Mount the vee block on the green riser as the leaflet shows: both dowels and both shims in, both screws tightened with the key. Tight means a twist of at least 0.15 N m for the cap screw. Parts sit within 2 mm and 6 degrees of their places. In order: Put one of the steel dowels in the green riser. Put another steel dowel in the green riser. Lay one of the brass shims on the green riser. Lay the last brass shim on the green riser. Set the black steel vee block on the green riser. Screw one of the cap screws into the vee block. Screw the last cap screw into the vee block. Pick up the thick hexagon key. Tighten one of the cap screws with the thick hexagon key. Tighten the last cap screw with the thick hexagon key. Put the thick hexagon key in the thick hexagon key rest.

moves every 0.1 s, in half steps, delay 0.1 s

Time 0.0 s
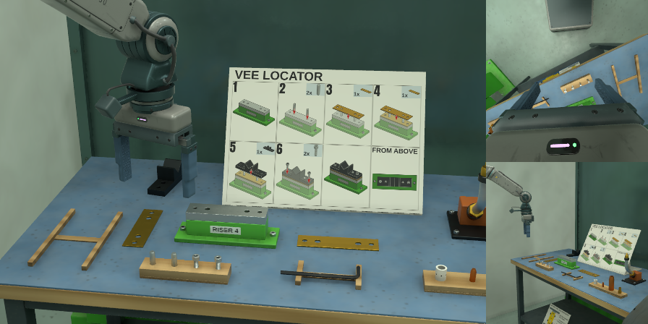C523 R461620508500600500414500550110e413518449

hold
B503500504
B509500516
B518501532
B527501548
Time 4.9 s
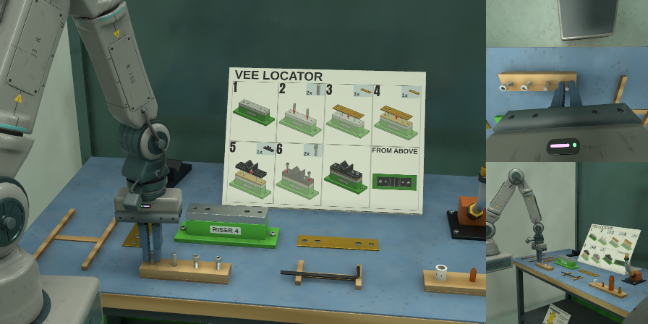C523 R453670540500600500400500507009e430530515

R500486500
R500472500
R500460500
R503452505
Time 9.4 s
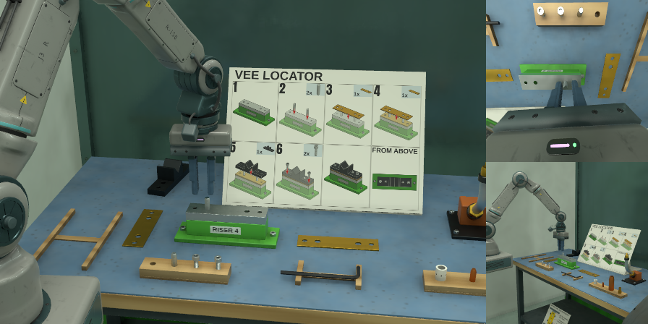C523 R474651569500600500400500507027e432533519

R462506401
R462522404
R467538420
R475546438
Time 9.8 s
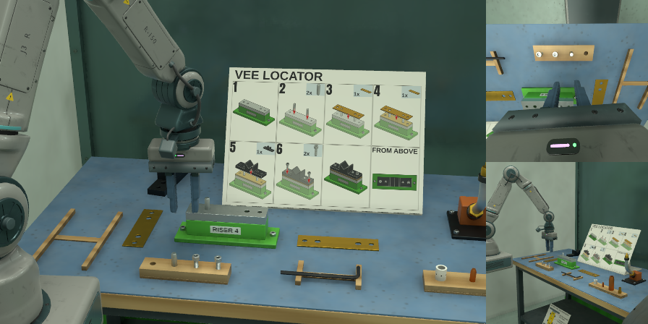C523 R466653546500600500400500507028e428526506

R484544461
R492536482
R498520493
hold
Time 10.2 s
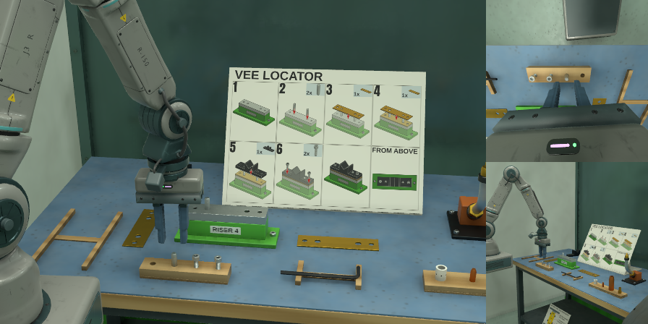C523 R463662538500600500400500507028e431527508

hold
hold
R500514500
R501528499
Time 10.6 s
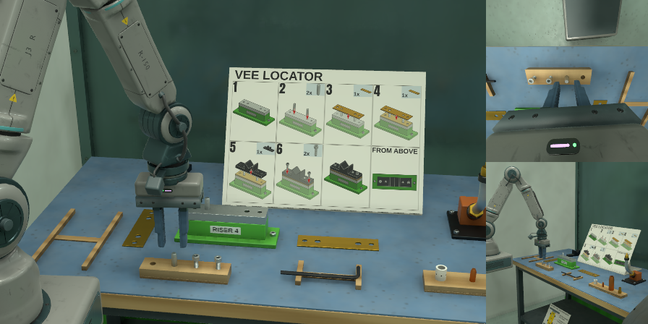C523 R463663538500600500400500507028e432528509

R501536499
R500534500
R500522500
hold
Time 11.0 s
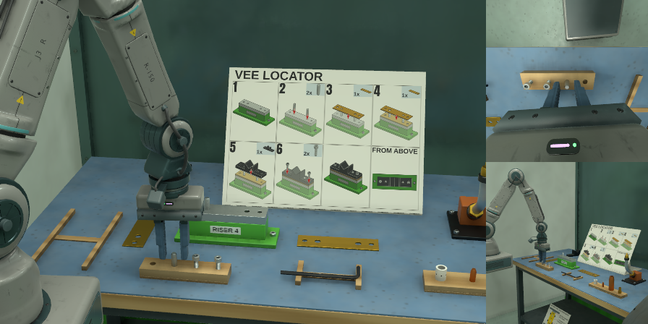C523 R463670538500600500400500507028e436531513

hold
R500498500500500500472
hold
hold
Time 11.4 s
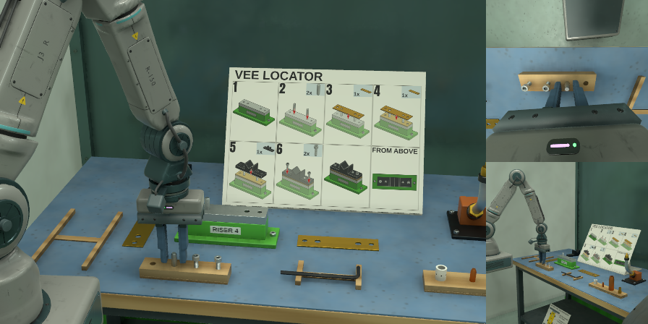C523 R463670538500600500400500507009e436531513

hold
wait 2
R500488500
R500474500
R500460500
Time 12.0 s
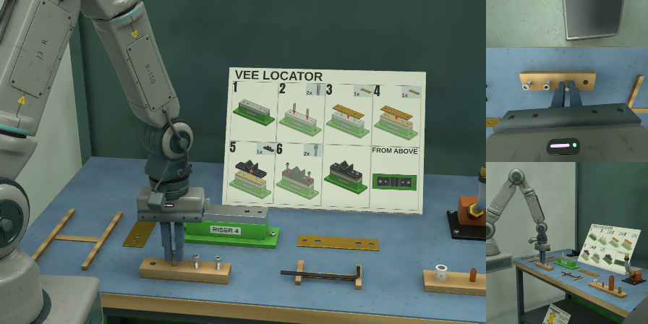C523 R463667538500600500400500507009e434530511

R503450503
R521444522
R540446542
R563458562
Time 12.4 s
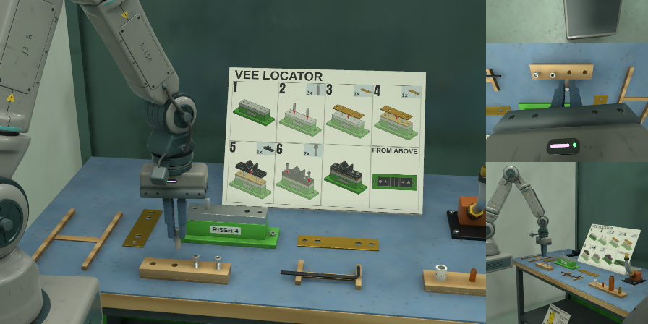C523 R466657541500600500400500507009e430526507

R576474574
R581488578
R579494579
R575500573
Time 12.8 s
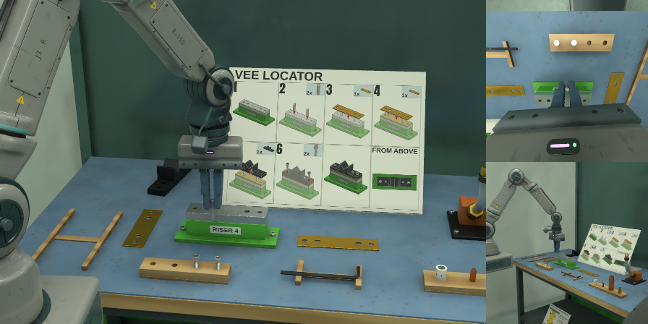C523 R482652557500600499400500507009e435531513

R566506564
R549512547
R531512531
R514506515
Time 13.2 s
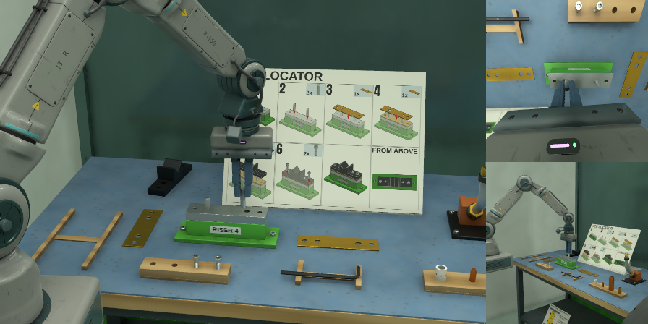C523 R495654570500600500400500507009e443540522

R504502504
hold
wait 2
R499500499
R498502496
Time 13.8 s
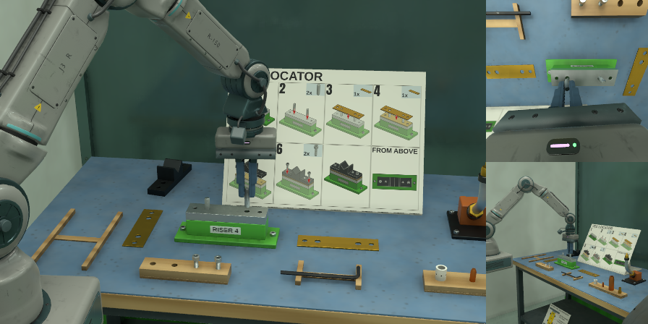C523 R496654571500600500400500507009e445542523

R500506497
R500510500
R500512500
R500510500
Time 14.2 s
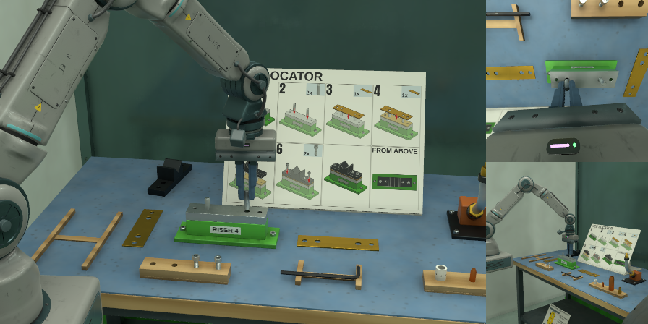C523 R496656571500600500400500507009e445543524

R500510500
R500512500
R500512500
R500510500
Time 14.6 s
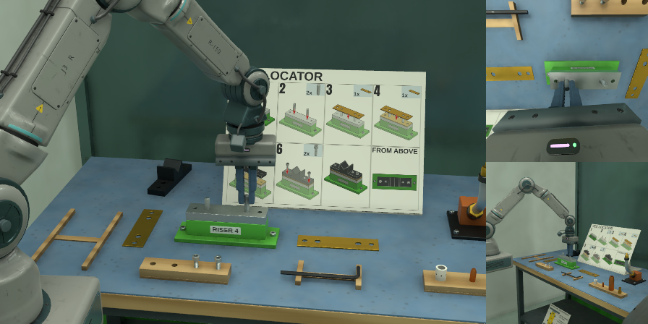C523 R496658571500600500400500507009e446544524

R500510500
R500510500
R500506500
hold
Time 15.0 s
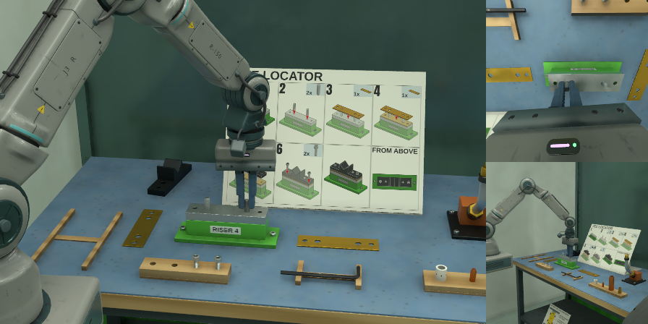C523 R496660571500600500400500507009e447545525

hold
R500502500500500500510
hold
hold
